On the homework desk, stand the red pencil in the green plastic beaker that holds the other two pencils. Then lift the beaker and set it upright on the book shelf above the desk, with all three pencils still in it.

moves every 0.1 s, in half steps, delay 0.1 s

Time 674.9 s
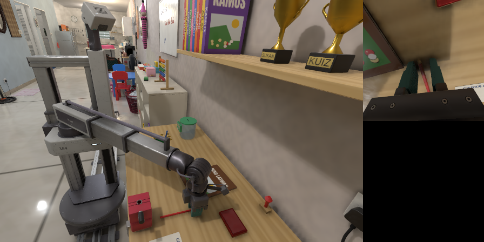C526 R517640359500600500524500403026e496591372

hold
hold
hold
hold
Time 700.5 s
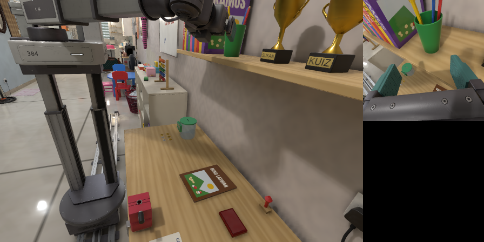C526 R525491398550532581585500447094e481476373

hold
hold
hold
hold
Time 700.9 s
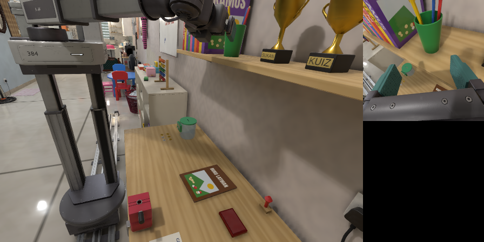C526 R525491398550532581585500447094e481476373

done
